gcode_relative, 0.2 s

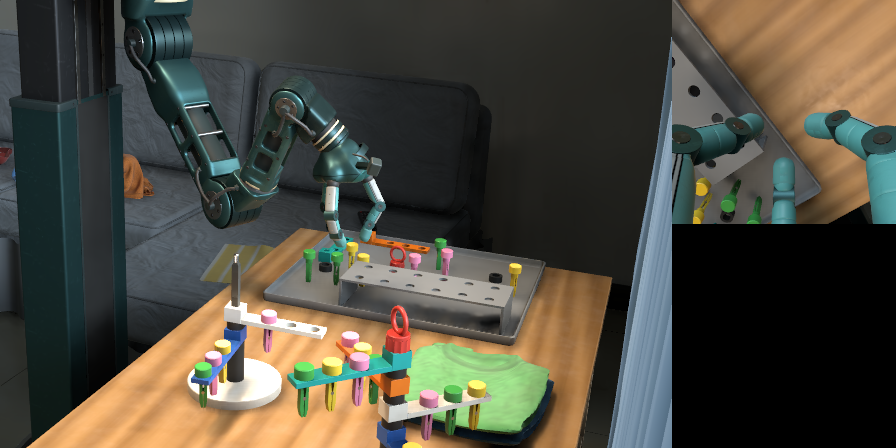R 524 -174 167, 17 -10 -98, -91 -40 -11, 37, tips 0 -27 152, 23 14 152, -23 13 152. Base. Camera 965 -1640 702, -28 90 -32, 95 31 5

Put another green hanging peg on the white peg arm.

G91 G1 X-11.1 Y43.3 Z-12.1 A0.8 B0.4 C3.9 S37.7
